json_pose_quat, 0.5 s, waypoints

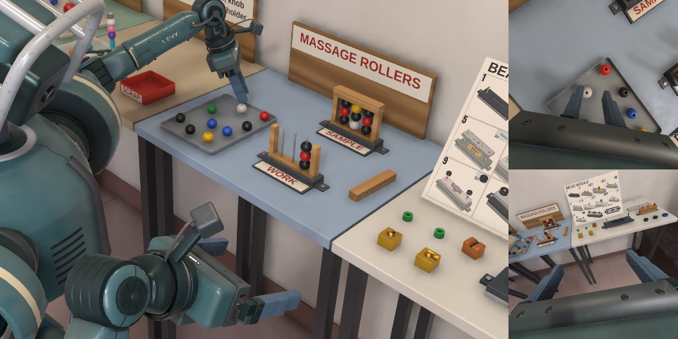R 374 -156 274, 62 66 -42, 73 -68 0, 110. L 312 701 61, 39 -1 -92, 1 -100 1, 33. Base. Camera 385 -776 820, -2 84 -55, 100 5 4
{"right": {"position": [0.374, -0.156, 0.274], "rotation": [0.215, -0.773, -0.336, -0.493], "gripper": 0.110}, "left": {"position": [0.312, 0.701, 0.061], "rotation": [0.005, 0.981, 0.007, 0.196], "gripper": 0.033}, "base": [0.000, 0.000, 0.000]}

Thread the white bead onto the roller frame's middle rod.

{"right": {"position": [0.374, -0.157, 0.274]}, "left": {"position": [0.307, 0.710, 0.053], "rotation": [0.002, 0.981, 0.010, 0.195]}}
